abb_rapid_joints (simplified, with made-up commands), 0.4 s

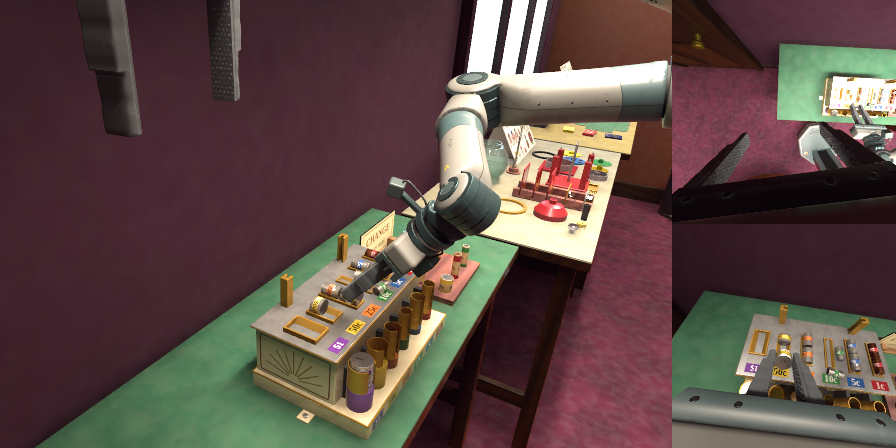R joints 82 9 -104 108 40 -95 -65, 626 18 210, 63 -13 -77, -19 -98 1, 30. L joints 121 38 -101 63 -72 108 -155, 686 376 585, 0 0 -100, 0 -100 0, 128. Torso joints 872. Base. Camera 431 725 673, 29 -86 -43, -94 -33 4
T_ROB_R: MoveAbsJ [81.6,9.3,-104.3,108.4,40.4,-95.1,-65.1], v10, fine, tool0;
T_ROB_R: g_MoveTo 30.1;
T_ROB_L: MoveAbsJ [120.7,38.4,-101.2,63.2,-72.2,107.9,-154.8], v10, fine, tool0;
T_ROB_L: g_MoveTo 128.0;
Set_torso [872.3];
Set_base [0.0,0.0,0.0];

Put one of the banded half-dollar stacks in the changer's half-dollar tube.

T_ROB_R: MoveAbsJ [80.9,12.2,-95.7,102.0,61.0,-88.6,-76.8], v100, fine, tool0;
T_ROB_R: g_MoveTo 21.1;
